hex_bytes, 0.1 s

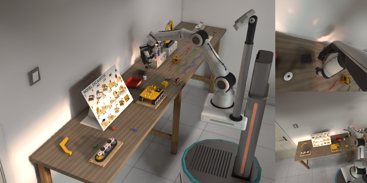R 81 1357 2646, 17 98 -4, -46 11 88, 38, tips 22 37 177, 34 96 178, 9 96 178, -14 57 94, -30 56 84. Base. Camera 1447, 0 53 85, 100 0 0

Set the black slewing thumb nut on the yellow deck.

7BB88A8207EB7F571FB82800800800800800800800800800800800800800800800800800800
